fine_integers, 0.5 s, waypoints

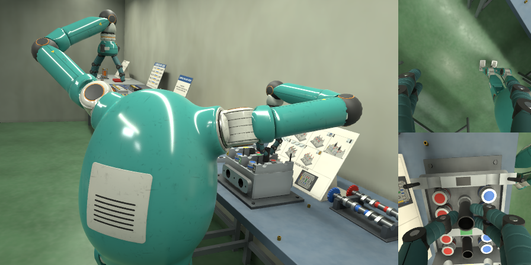R 379 -274 1037, -1 1 -100, -71 71 1, 16, tips 0 -17 145, 12 16 146, -12 16 146. L 337 429 1256, 0 0 -100, 0 -100 0, 126, tips 0 75 145, 12 -74 147, -12 -74 147. Base. Camera -881 -451 1400, 91 33 -24, 36 -93 7
37908,-27361,103728,12020,-28993,-161,1606,0,-1709,14515,1151,1579,14573,-1152,1637,14619,33706,42942,125574,31396,12,45,12610,0,7513,14545,1151,-7405,14655,-1152,-7406,14655,0,0,0

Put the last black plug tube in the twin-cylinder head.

38088,-27285,102449,11825,-28565,362,85,0,-1336,14376,1152,1386,14478,-1151,1236,14500,33704,42941,125580,31396,12,45,12610,0,7513,14545,1151,-7405,14655,-1152,-7406,14654,12,7,0
